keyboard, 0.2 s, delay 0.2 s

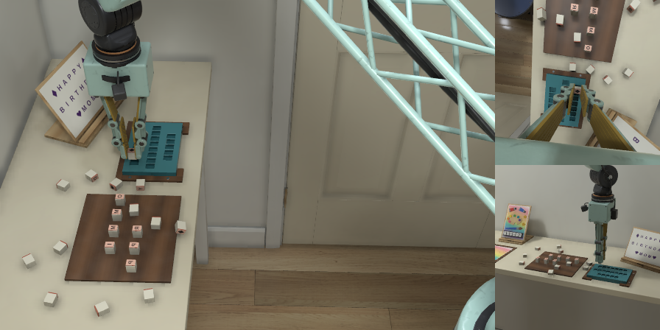R -238 969 1045, 0 100 -1, -100 0 2, 17. Base. Camera 1035, 1 70 71, 100 -1 0

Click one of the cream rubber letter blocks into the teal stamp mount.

> f3 x7
